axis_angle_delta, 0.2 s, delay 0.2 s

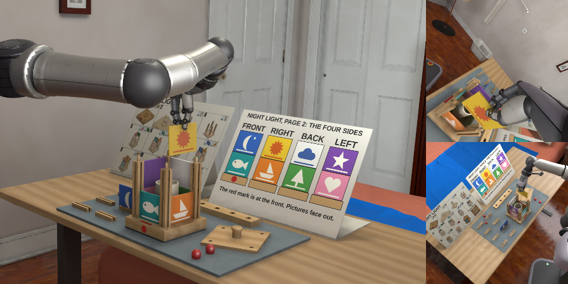R 374 -401 280, 1 0 -100, 44 90 1, 0, tips 13 31 104, 20 44 105, 5 44 105, -8 35 49. Base. Camera -966 -888 526, 94 29 -20, 30 -95 4

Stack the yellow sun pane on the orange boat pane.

position: -0.1 -0.1 -1.0; rotation: -0.07 0.50 0.86 0.5; gripper: 0.0; thumb: 0.1 0.7 -0.2; index: -0.1 -0.3 -0.1; middle: 0.0 -0.4 -0.2; ring: 0.0 0.0 0.0
base: 0.0 0.0 0.0
